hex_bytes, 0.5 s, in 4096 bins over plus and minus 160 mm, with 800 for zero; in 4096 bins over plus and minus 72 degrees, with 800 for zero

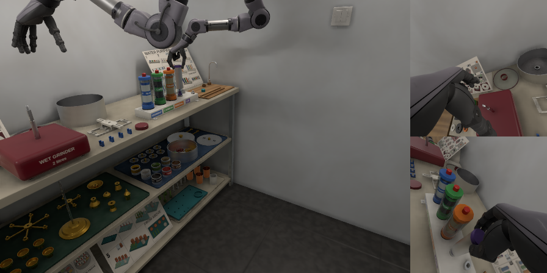R -154 226 1387, 0 100 1, -100 0 -5, 32, tips 15 24 124, 23 70 125, 5 71 125, -12 42 56, -28 40 52. L -499 68 826, 0 100 0, 99 0 -17, 96, tips 15 12 123, 26 -105 124, 5 -106 125, -16 -106 122, -40 -102 103. Base. Camera 1252, -1 42 91, 100 3 0

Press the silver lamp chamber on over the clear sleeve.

8027FA9A8800800800D36800800800800800800800800800800800800800800800800800800800800800000800800800800800800800800800800800800800800800800800800
